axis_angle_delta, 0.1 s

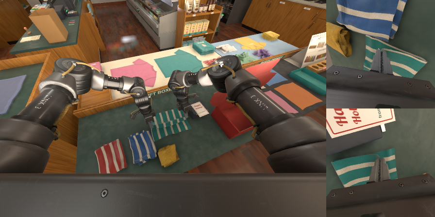R 516 -157 865, -27 -26 -93, -88 -32 35, 2. L 440 75 865, -31 -18 -93, 88 32 -35, 3. Base. Head 0 54. Camera 123 0 1502, 58 0 -81, 0 -100 0

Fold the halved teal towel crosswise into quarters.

right position: -1.1 -0.3 -1.6; rotation: -0.45 0.90 0.00 2.2; gripper: 0.4
left position: -1.1 -0.3 -1.5; rotation: -0.45 0.90 0.00 2.2; gripper: 0.4
base: 0.0 0.0 0.0
head: -0.1 -0.1
